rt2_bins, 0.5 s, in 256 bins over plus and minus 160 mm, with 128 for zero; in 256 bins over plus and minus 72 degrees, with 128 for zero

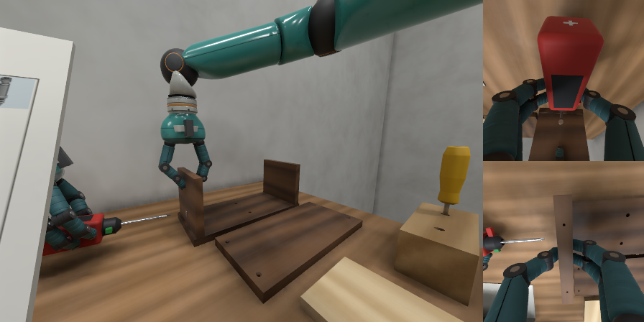R 532 -151 113, 0 -1 -100, -1 -100 1, 9, tips 0 -11 143, 12 15 146, -12 15 146. L 535 24 60, 0 -39 -92, 100 -1 1, 35, tips 0 27 145, 12 -26 146, -12 -25 146. Base. Camera 174 -53 210, 82 -56 -14, -57 -83 0

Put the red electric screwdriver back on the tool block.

0 128 126 135 128 128 128 255 128 106 143 128 148 138 128 148 138 128 128 128 128 128 128 213 128 128 128 128 128 128 128 128 128 128 128 128
